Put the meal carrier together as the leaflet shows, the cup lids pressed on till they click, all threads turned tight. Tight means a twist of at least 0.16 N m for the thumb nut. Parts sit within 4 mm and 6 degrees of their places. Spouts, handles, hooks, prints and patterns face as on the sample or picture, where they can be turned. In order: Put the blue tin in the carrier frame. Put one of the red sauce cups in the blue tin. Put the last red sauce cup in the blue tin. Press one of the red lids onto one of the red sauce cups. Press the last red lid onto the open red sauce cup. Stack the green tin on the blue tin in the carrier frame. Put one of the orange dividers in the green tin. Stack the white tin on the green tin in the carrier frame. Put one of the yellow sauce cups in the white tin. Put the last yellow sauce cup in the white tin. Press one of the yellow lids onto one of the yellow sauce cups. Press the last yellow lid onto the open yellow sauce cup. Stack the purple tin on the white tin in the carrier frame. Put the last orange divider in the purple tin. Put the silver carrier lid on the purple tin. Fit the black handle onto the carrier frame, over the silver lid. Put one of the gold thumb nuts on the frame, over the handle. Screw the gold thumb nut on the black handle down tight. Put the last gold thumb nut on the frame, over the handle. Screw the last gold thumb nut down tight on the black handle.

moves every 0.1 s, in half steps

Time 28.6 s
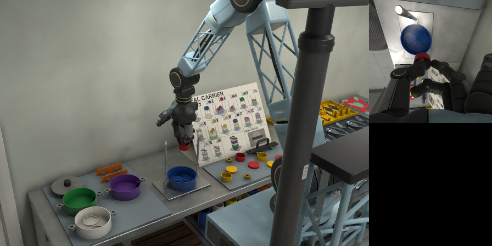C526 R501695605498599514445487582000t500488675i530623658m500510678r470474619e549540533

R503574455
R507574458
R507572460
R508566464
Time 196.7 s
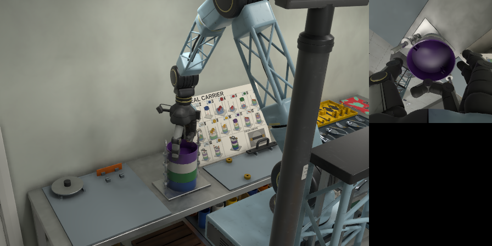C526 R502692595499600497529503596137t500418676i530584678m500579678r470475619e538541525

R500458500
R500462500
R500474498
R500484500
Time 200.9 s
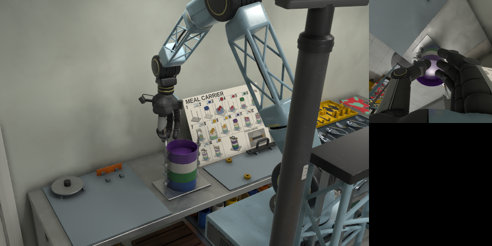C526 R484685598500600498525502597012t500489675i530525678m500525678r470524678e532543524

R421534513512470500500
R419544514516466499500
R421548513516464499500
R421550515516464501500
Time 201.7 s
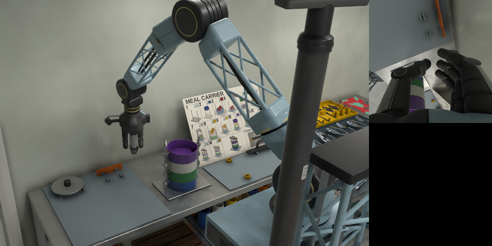C526 R452703604497598517479483596012t500490675i530525678m500525678r470524678e512558528

R423550515515464508500
R429548514515466508500
R433544511513468508500
R445536509511474506500
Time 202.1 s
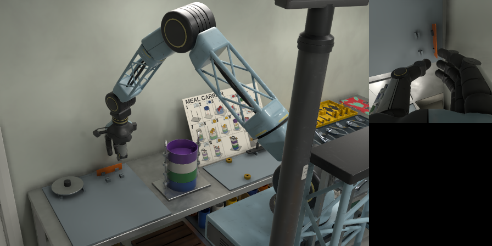C526 R437713607488596525458473587012t500490675i530525678m500525678r470524678e505566532

R459528509509480505500
R473522507507484505500
R481518505505488505500
R489522504
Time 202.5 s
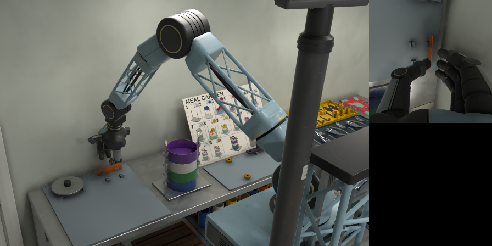C526 R430718609483595527449468580012t500490675i530525678m500525678r470524678e502571534

R492524501500496502500
R496518501
hold
hold
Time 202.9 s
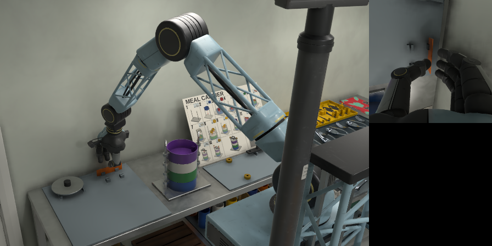C526 R429721609482594527448467579012t500490675i530525678m500525678r470524678e501573536

hold
hold
hold
hold
R498508502
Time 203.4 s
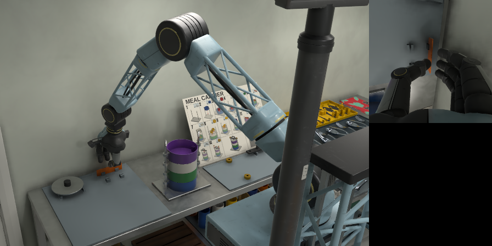C526 R429721609481594527448467579012t500490675i530525678m500525678r470524678e501573536

R497520505
R495532507500502500500
R495538507
R498534502
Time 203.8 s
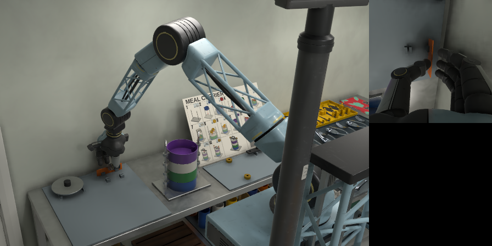C526 R428727610482594527449467579012t500490675i530525678m500525678r470524678e499577537

R500526500
R500512500
hold
hold
hold
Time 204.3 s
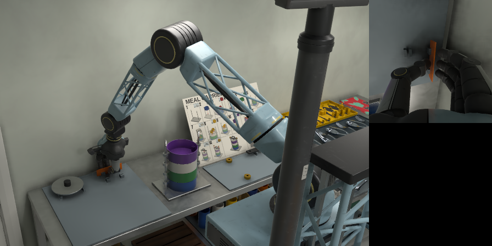C526 R428730610482594527449467579012t500490675i530525678m500525678r470524678e498579538

Rt500508495i500494500m500493500r500494500
hold
Rm500495500
Rt500505497
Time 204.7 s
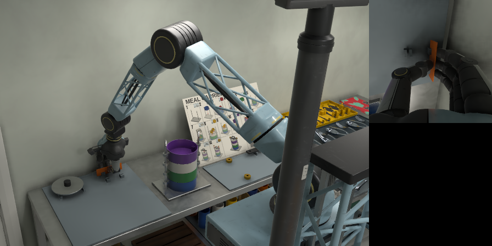C526 R428730610482594527449467579001t500495671i530519678m500519678r470519678e498579538

Rt500507497
Rt500508497
R500500500
Rt500507498i500499500m500499500r500499500
Rt500505499i500498500m500498500r500498500
Rt500504499i500497499m500497499r500497499
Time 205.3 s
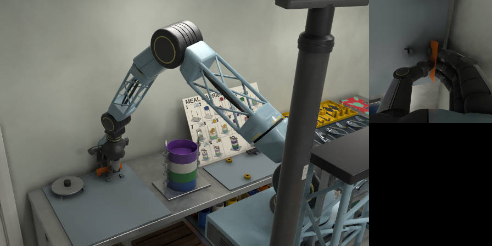C526 R428730610482594527449467579000t500497672i530519678m500519678r470519678e498579538

Rt500503499i500496499m500496498r500496499
Rt500502499i500495499m500495498
Rt500500498m500495498r500495498
R500490502
R502474502
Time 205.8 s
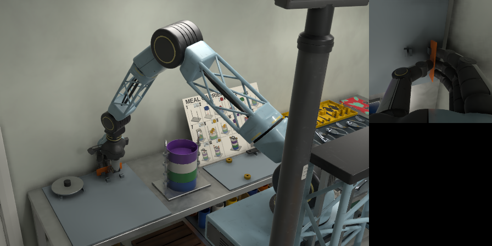C526 R428729610482594527449467579000t500495671i530517678m500517678r470517678e498579538

R514454498t500503499i500502500m500501501r500501501
R533444492t500506497i500503499m500503501r500503501
R553442489t500507497i500504499m500504501r500504501
R565446489t500507497
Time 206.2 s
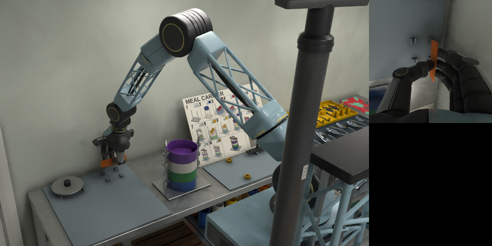C526 R435718609481594528449467579000t500498670i530521678m500521679r470521679e504570536

R569450488t500505499i500500499m500500499r500500499
R571452486t500502500i500496500m500497499r500497499
R568450484500500498500
R571450486
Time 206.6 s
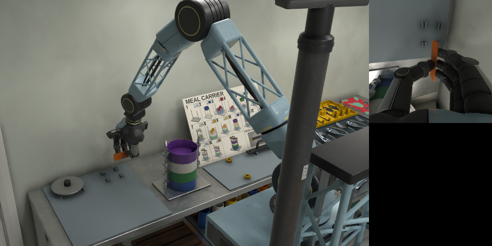C526 R449708606481594528449466579000t500499671i530521678m500521678r470521678e514558532

R569450486
R567448487t500497499i500496499m500496499r500495499
R567444487498500498500t500496499i500495500m500494499r500493499
R564438483495500497500t500495499i500494499m500492498r500492498
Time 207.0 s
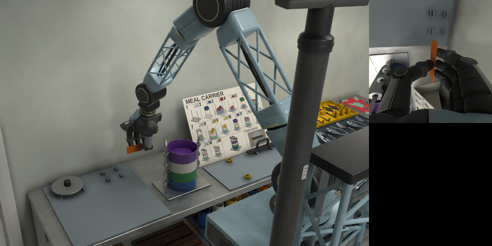C526 R463698603482594528448467579000t500495671i530518678m500518678r470517678e526548528

R568430480491500493500t500496500i500494499r500493498
R571424478488500492500t500499501i500496499r500496499
R576432479488500492500t500504501i500499499m500500499r500501500
R578452479491498493500
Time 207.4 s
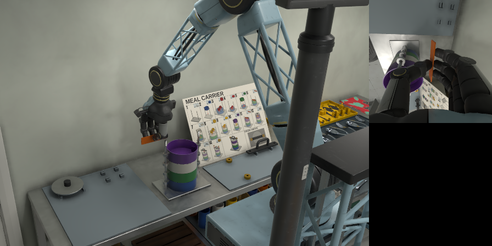C526 R478684599486597522447474581000t500494672i530516678m500516677r470516678e541538522

R580476480493500495500
R582494482
R582506484498500498500
R581510484
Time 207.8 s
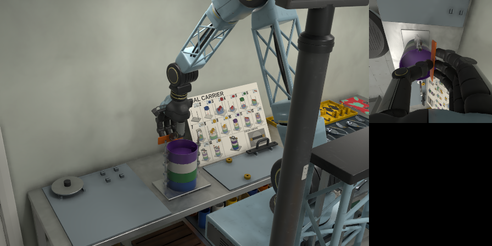C526 R494683595487597520446476581000t500495672i530517678m500518678r470518678e551533518

R569510486
R551506489
R532504495
hold
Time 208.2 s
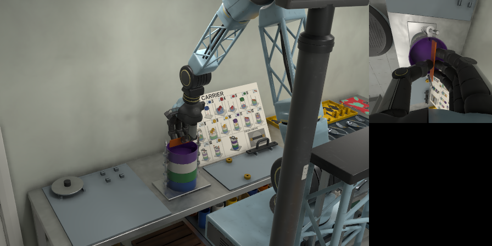C526 R503684594487597520446476581000t500495672i530517678m500518678r470518678e556531517

hold
hold
hold
hold
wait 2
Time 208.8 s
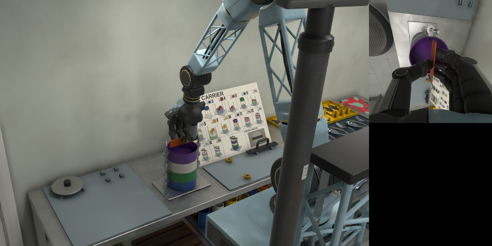C526 R503684594487597519446477581000t500495672i530517678m500518678r470518678e556531517

R500510500498500498500
R500520498497500494500
R498526500
R498522500
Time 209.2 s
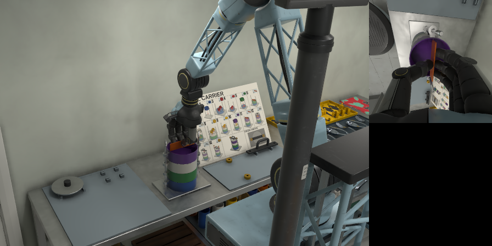C526 R503688593490598518446479581000t500495672i530517678m500518678r470518678e554533519

R500514500
hold
hold
hold
hold
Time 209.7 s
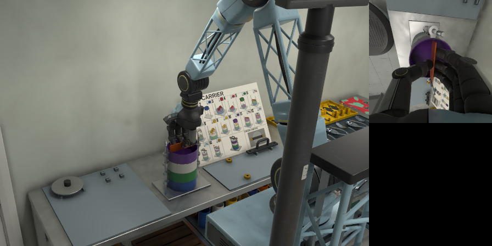C526 R503689593490598518446479581000t500495672i530517678m500518678r470518678e553533520

R500500500498500500500
hold
hold
R500502500
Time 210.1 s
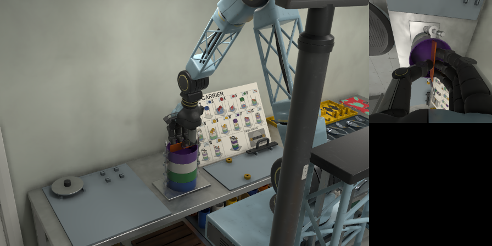C526 R503689593490598517446480582000t500495672i530517678m500518678r470518678e553533520

R500504500
R500506500
R500506500
R500506500
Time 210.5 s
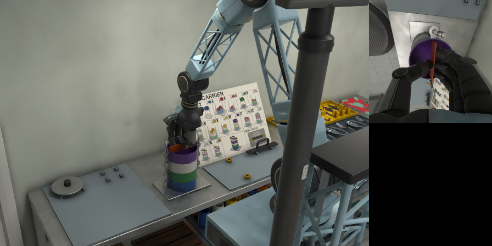C526 R503691593490598517446480582000t500495672i530517678m500518678r470518678e553534521

hold
R500502500
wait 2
R502510500
R502520500
